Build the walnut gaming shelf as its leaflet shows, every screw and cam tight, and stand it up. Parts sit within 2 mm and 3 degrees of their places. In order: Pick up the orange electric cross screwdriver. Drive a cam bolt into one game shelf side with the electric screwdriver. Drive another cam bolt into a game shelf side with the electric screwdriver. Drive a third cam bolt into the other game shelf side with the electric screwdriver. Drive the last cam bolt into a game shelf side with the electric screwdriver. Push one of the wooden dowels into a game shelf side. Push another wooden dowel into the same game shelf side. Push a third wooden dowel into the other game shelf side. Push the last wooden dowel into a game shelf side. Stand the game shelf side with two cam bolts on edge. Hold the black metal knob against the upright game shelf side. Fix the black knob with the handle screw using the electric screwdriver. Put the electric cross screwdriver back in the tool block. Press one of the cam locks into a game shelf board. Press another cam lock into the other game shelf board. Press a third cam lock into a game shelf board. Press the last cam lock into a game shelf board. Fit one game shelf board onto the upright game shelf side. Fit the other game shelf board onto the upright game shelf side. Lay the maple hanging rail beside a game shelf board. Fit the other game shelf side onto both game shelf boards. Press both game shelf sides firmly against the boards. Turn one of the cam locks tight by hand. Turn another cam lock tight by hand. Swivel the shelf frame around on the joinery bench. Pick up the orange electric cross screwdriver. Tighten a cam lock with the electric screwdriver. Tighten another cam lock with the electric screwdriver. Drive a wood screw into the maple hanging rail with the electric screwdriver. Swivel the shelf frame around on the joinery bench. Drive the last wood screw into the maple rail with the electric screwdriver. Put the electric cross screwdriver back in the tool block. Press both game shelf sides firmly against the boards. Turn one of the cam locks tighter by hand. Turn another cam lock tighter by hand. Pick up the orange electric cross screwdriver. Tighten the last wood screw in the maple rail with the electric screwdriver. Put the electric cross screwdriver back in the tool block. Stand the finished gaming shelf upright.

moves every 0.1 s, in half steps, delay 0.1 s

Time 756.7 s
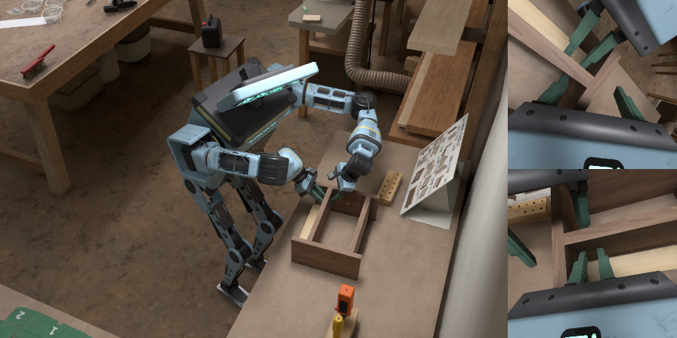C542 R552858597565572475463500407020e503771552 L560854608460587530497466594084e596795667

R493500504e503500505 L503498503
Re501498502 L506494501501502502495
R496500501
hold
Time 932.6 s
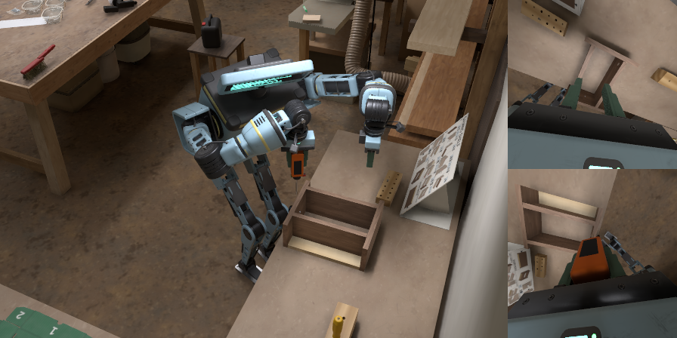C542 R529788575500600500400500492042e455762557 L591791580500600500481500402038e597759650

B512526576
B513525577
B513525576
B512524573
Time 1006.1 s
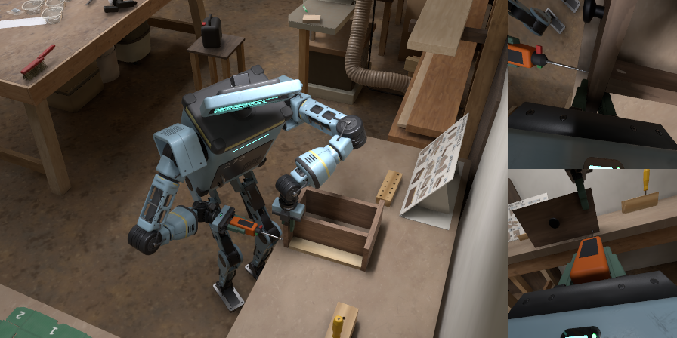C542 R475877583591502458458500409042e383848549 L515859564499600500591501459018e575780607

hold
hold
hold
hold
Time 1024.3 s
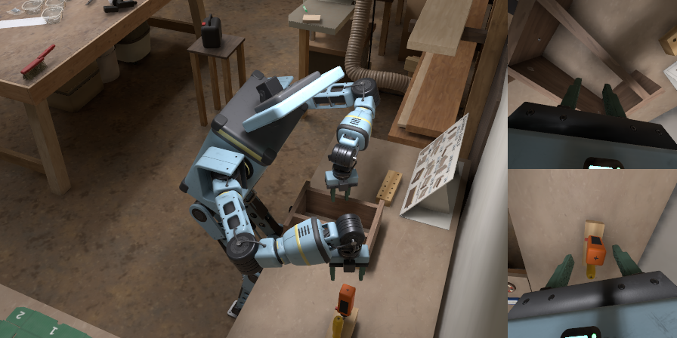C542 R555816478504600499600497508072e481786480 L563838578500600500600500507040e593768649

R498496541501430496500
R498494541499430496500
R498496541499430496500
R500494541499430496500
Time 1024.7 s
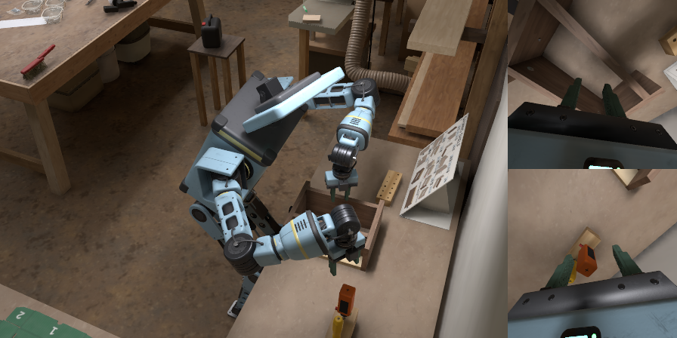C542 R555815486506600501585494552072e480786479 L563838578500600500600500507040e593768649

R500494541497430495500
R498496541497430495500e500498500
R498496541497430495500e498498500
R498494541496430493500e500500500
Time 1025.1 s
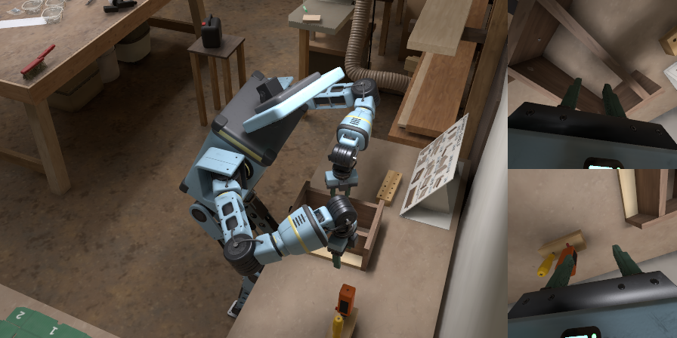C542 R555814495509600503546493589072e480787479 L563838578500600500600500507040e593768649

R498494541496430493500
R498496541496430493500
R500496541496430493500
R500494541494432492500e504498501
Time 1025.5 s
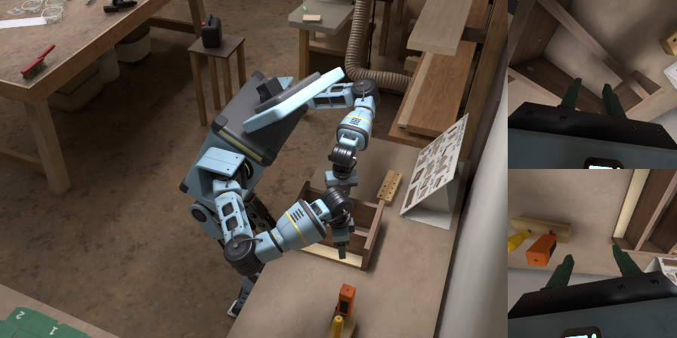C542 R555813505513599506487496599072e480788480 L563838578500600500600500507040e593768649

R500494541494432492500e504496501
R498494541492430492500e506498501
R498496541492430492500e510500502
R500496541492432490500
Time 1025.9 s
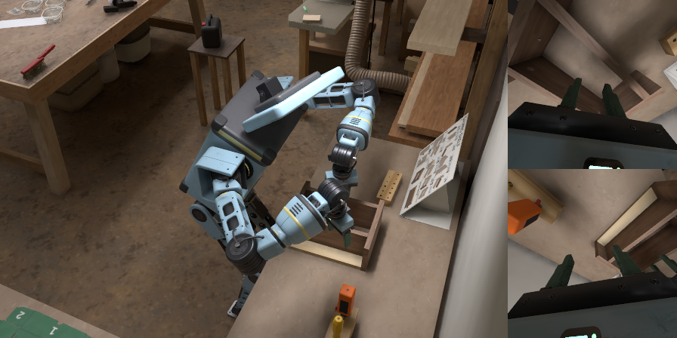C542 R554811515515598508438504579072e482787480 L563838578500600500600500507040e593768649

R500496541492432490500
R498494541490430491500
R498494541490430491500
R498496541490432489500
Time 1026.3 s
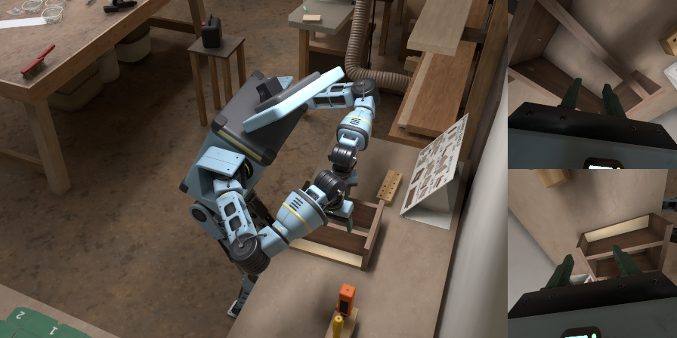C542 R554810524518598510408513536072e485788481 L563838578500600500600500507040e593768649

R498496541491432487500
R500494541489432487500e512498503
R500494543486432488500e516494504
R500494543486432488500
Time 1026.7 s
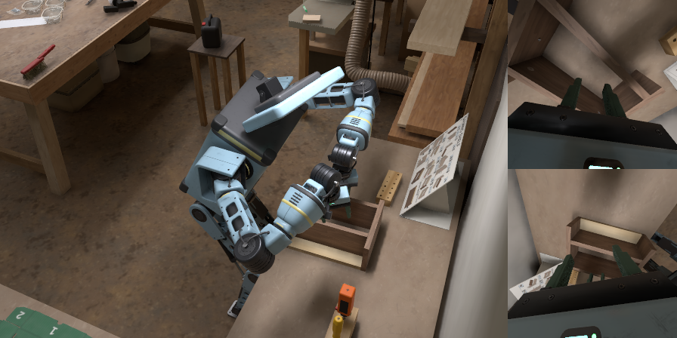C542 R554809533522597512404524484072e488788482 L563838578500600500600500507040e593768649

R498494541486432488500
R499496539486432488500
R498496541487432486500
R500494541487434486500
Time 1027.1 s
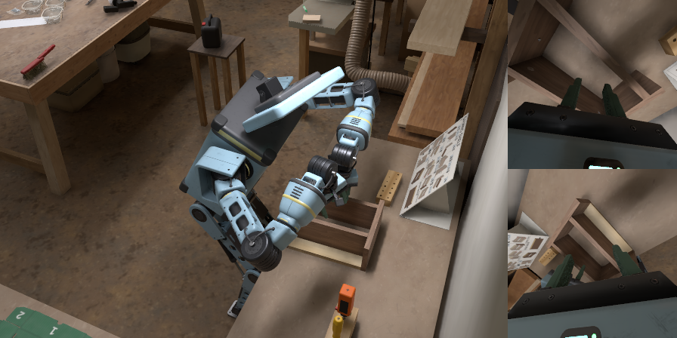C542 R554808542524596514428528436072e493788483 L563838578500600500600500507040e593768649

R500494541485434486500
R498496541485432486500e524496512
R498496541483434485500e522496510
R500494541483434484500e526498513
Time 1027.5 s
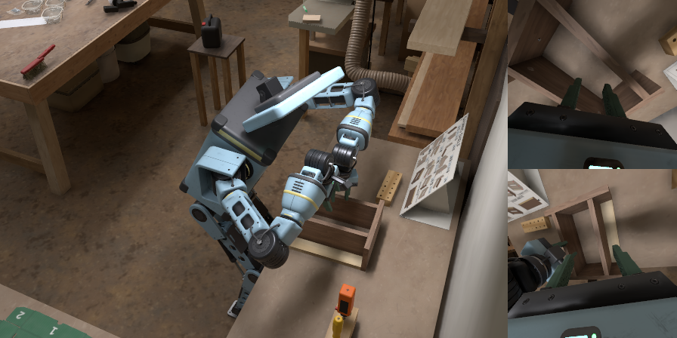C542 R554807551527595516472524407072e499788486 L563838578500600500600500507040e593768649

R500494543483432484500e526500513
R498494541483434485500
R498494541483434485500
R499496539485436484500
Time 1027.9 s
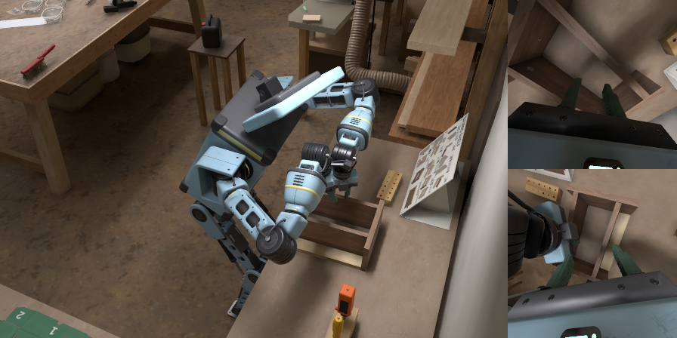C542 R553805561530594518524511404072e505788489 L563838578500600500600500507040e593768649

R499496537485442486500
R499496529488458489500
R500498518494474492500
R500500506497486497500
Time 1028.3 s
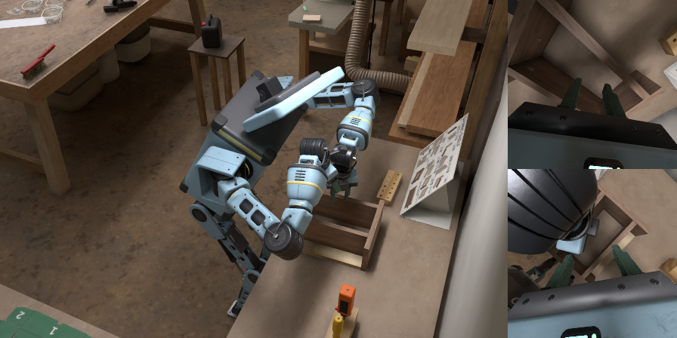C542 R553805567531593521555500416072e510788492 L563838579500600500600500507040e593768649

R500500500
hold
hold
B500500498
B499501491
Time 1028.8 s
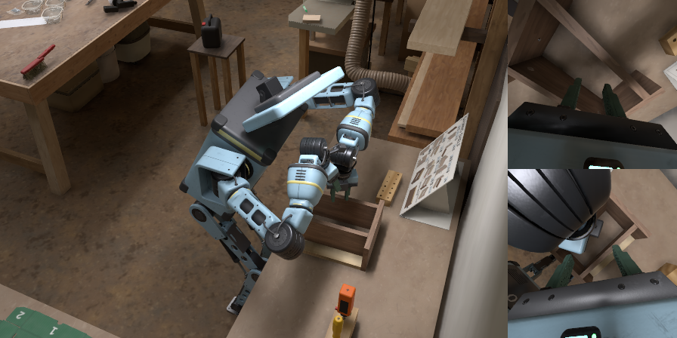C542 R553805567531593521557500418072e510788492 L563838578500600500600500507040e593768649

B498503482
B498504473
B497505464
B496507455
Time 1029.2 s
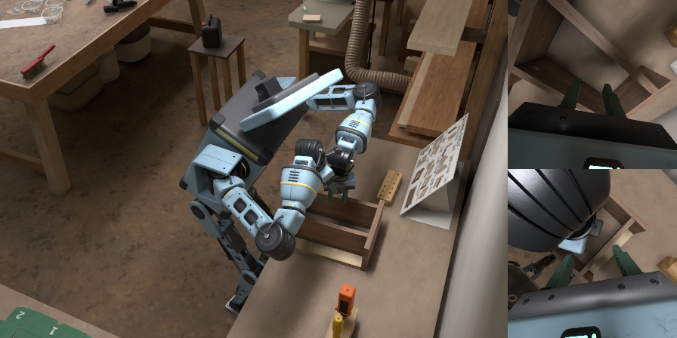C542 R549805564532593519551500414072e503788492 L560838575500600500600500501040e594768644

B496508447
B496509441
B495509435
B495510430
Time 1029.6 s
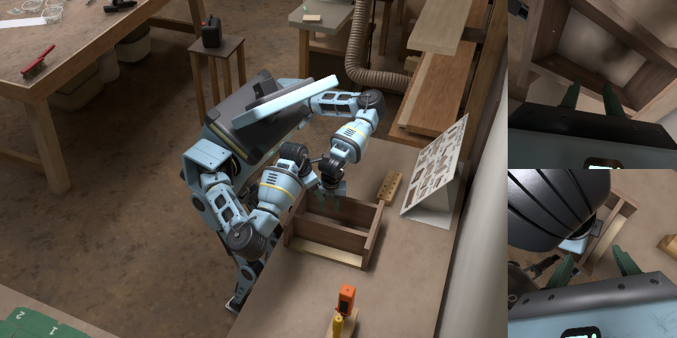C542 R538805556535593513536500407072e482788493 L550838565500600500599500484040e595768629

B495511426
B494511422
B494511421
B494512420
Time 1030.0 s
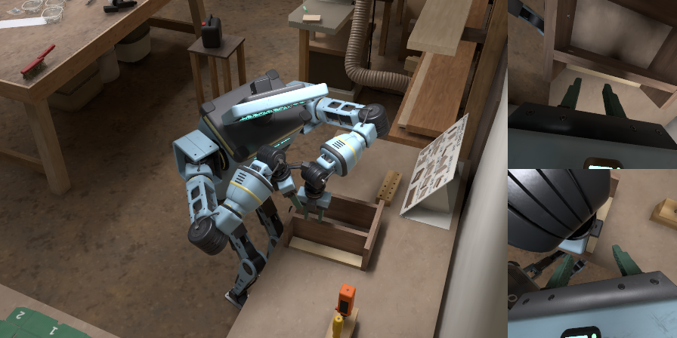C542 R518805548537593504511500401072e444788503 L532838554500600500591500459040e592768601

B494512420
B494512421
B494511424
B495510428
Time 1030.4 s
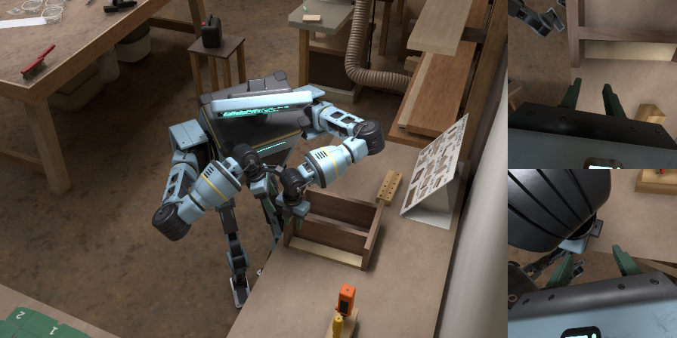C542 R501805546537593496489500401072e422788515 L516838548500600500580500441040e585768585

R500500500 B495510432
B495509438
B496508445
B496507452
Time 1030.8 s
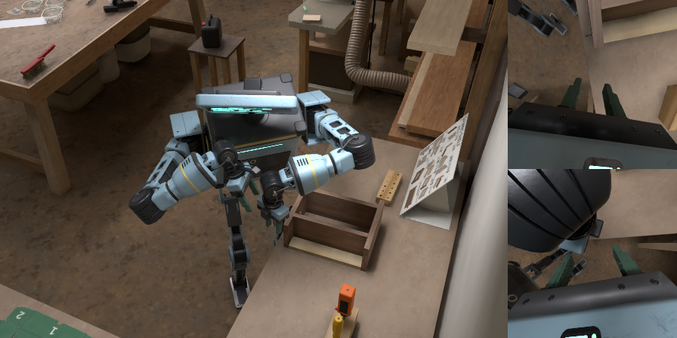C542 R483804548535593488468500405072e397788538 L498838546500600500565500424040e572768565

B497506459
B498505468
B498503478
B499502487
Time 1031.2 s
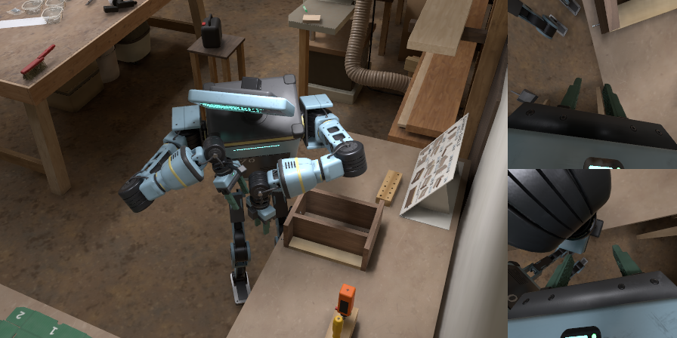C542 R475805550534593484459500409072e389788547 L490838547500600500558500418040e566768558

hold
hold
L521502497503488503460 B500500500
L547504495506472508500
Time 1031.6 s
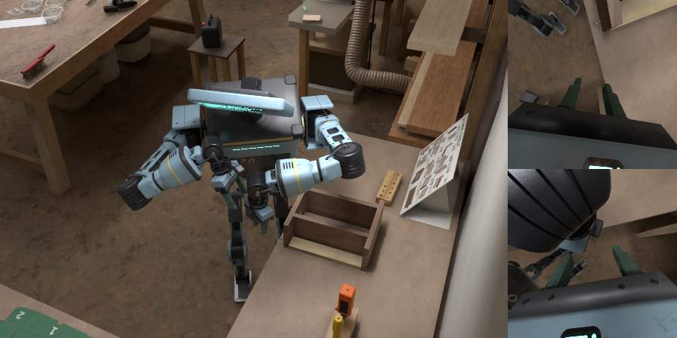C542 R474805550534593484458500409072e388788549 L490838547500600500558500418039e565768557

L576506492511456513500
L597506489514444518500e617518542
L606506487516438518500
L606506487518438517500
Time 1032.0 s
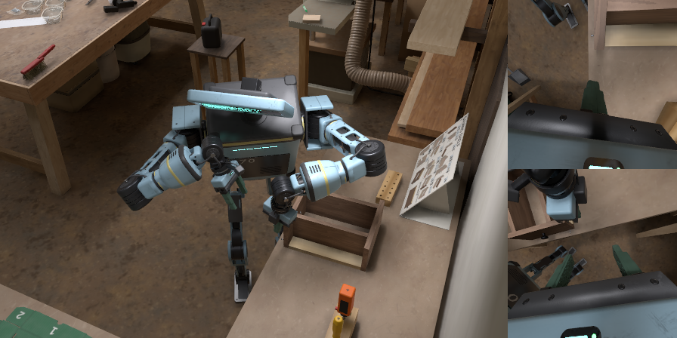C542 R474805550534593484457500409072e388789549 L510839544486599508585516450000e591773565

L604506489523438516500
L606508487526438513500e588524569
L606506487528440511500e572518567
L606506487528442511500e564522567
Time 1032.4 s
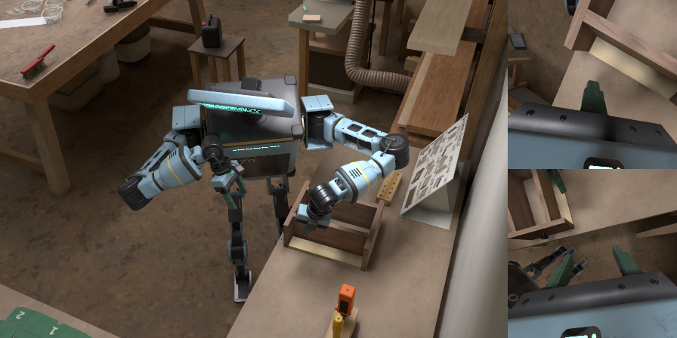C542 R474804550534593484457500409072e388788550 L534840541470594516595531498000e611778580

L606508487531442510500e551522560
L607506485533444510500
L607504485537446509500
L606506487539446508500
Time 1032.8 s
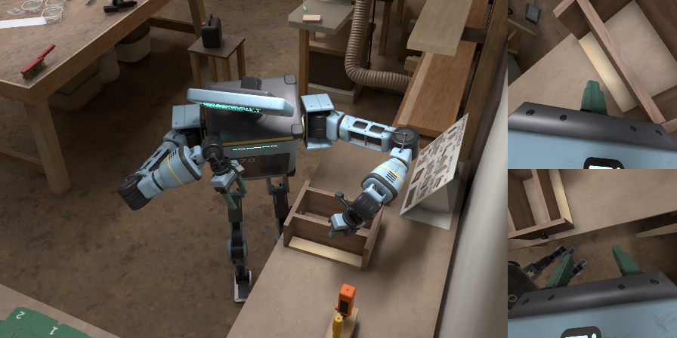C542 R474805550534593484457500409072e387788550 L554842539457587522586533540000e619782590

L604504487540448506500
L604504487542450504500e506510510
L600504486542454504500e497502495
L592504488538458503500
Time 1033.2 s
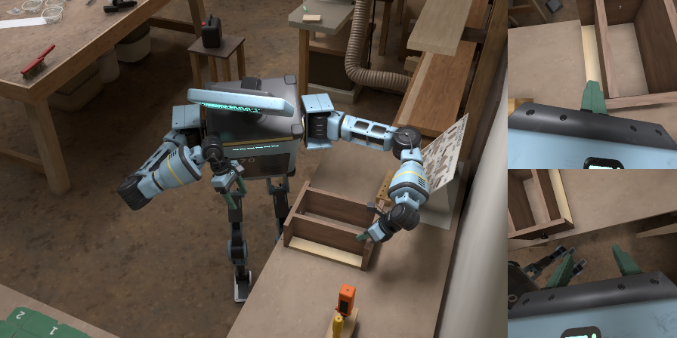C542 R474805550534593484457500410072e388788550 L578843536443577528560516578000e622786596

L568502490529470501500
L542504496518482500500
L517500498508492500500
L504500499
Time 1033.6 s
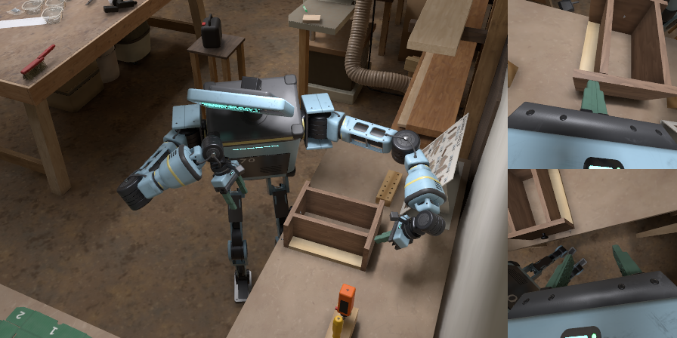C542 R474805550534593484457500409072e388788550 L591843534436571530543500590000e621788593

L500500500500500500500
hold
hold
R513514507500500500460
R529530517500500500460
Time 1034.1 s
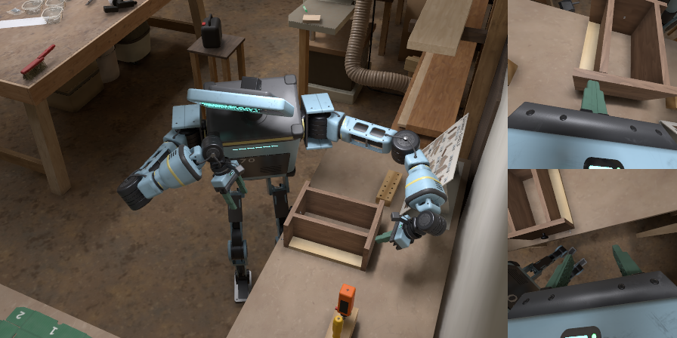C542 R474805550534593484457500410071e388788550 L591843534436570530543500590000e621788593

R548550531500500500460
R563566538500500500460
R567574544500500500464
R567574544500500498500
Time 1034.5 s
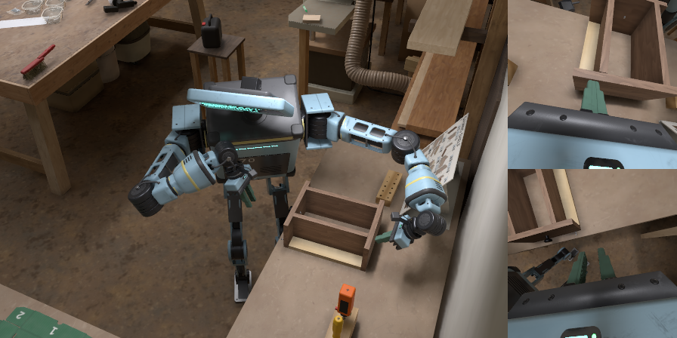C542 R487819558533593484457499410007e400794545 L591843534436571530543500590000e621788593

R569574544
R567572544
R564568541
R557560537
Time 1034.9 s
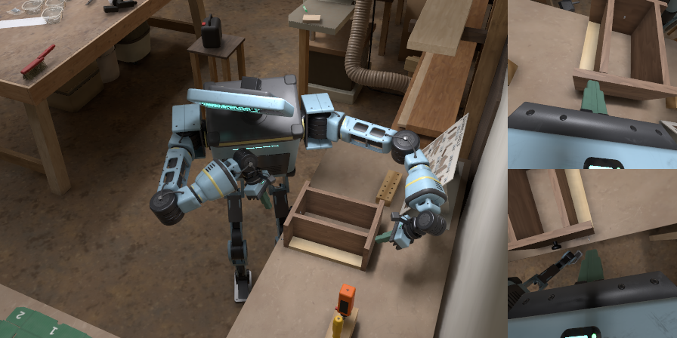C542 R502835568534593484458500409000e417803543 L591843534436571530543500590000e621788593

R541544527
R525528516
R513512507
hold
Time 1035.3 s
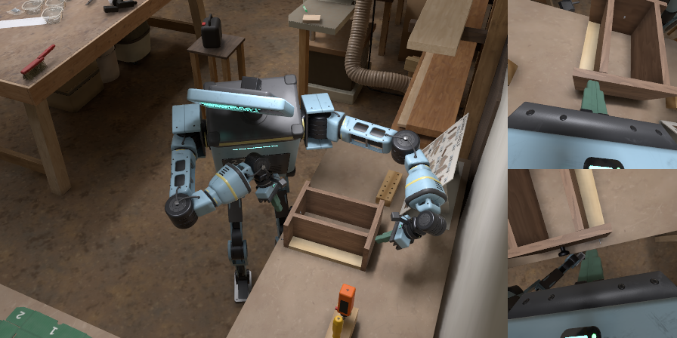C542 R508842572534593484458500409000e424807543 L591843534436571530543500590000e621788593

hold
hold
R502518500 L501518502500498500500
R507538498500498500500 L505538505
R511560497500496500500 L506560508500498498500
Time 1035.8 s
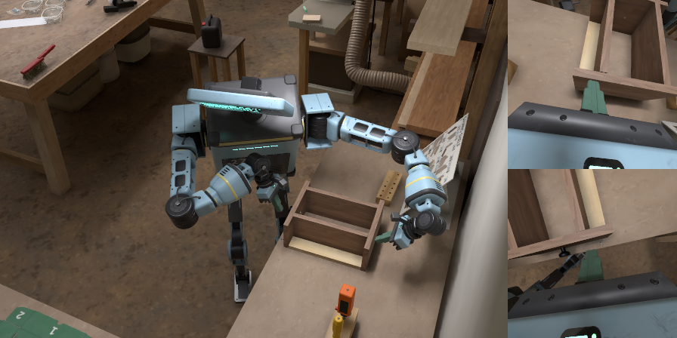C542 R509845572534593484458500409000e425809544 L591846534436571530542500591000e621789593

R514574495500496500500 L506574508500496498500
R511578497 L500578506
R509570496 L495570505e492524490
R510546494 L488544505e497512497
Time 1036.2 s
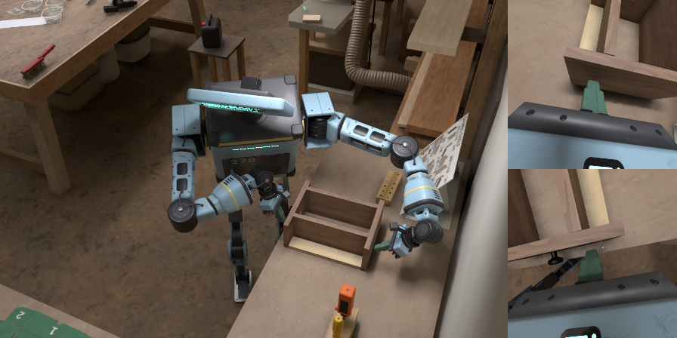C542 R511861571534593485460500408000e424818546 L592862536435571529541500591000e620796592

R514520493 L486518507e502504500
R518506494 L484506508e504498507
R518500494 L484500508
R523496491500500498500 L479500509
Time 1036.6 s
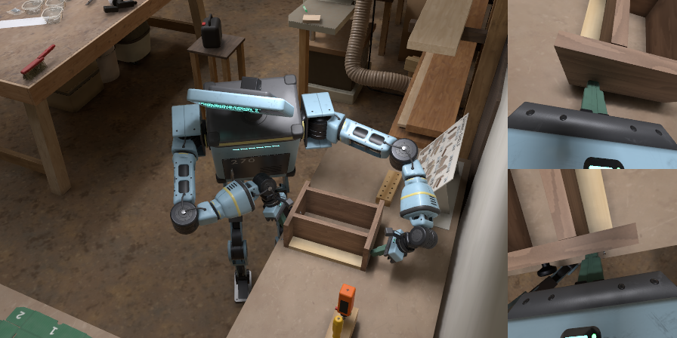C542 R513865570533593485460500408000e425819547 L589866537436571528540500592000e621796593

R528494486 L473500510
R529494483 L469502509
R532492481 L467502510
R533492483
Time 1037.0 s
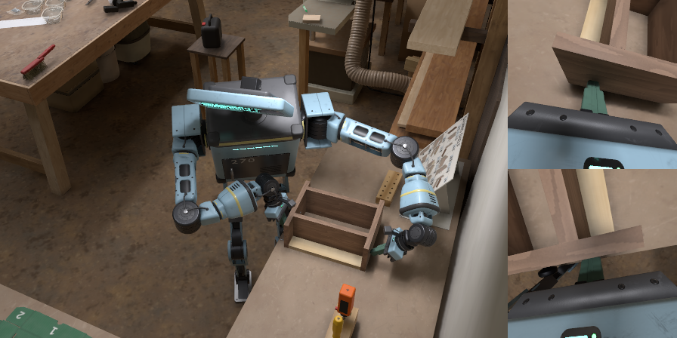C542 R514866571530595488461500408000e427819546 L589865537437573526539500592000e622795594

R533492483
L466504512
hold
hold
R526492486 L473504510
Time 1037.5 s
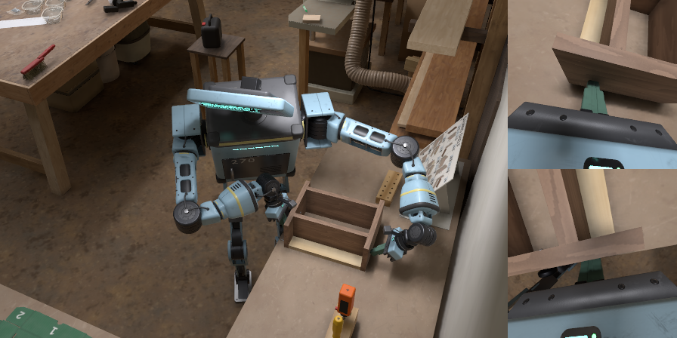C542 R514866571529595488461500408000e428818546 L589865537438574526539500592000e622795595

R519492488 L480504505
R508494492 L489504501
R499496498 L500502498
R494498500 L505502495
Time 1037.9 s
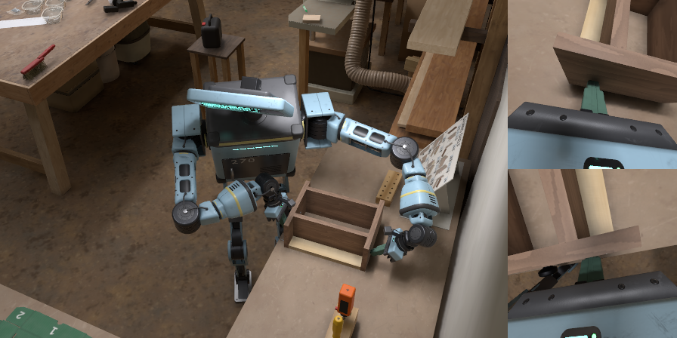C542 R514865570531594487460500408000e426819546 L589865537437572528540500592000e621796593

R491500504 L509500496
hold
hold
hold
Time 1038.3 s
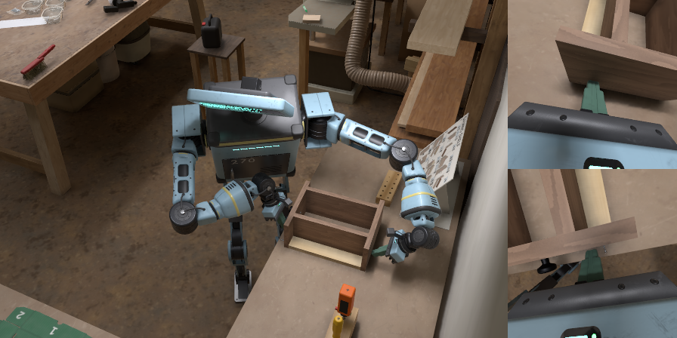C542 R512865571534593485460500408000e424819546 L591866537436571529540500591000e620796592

R493486502 L507484496
R486468505 L514464493
R486440505 L512436495
R493416504 L506414500e510462517
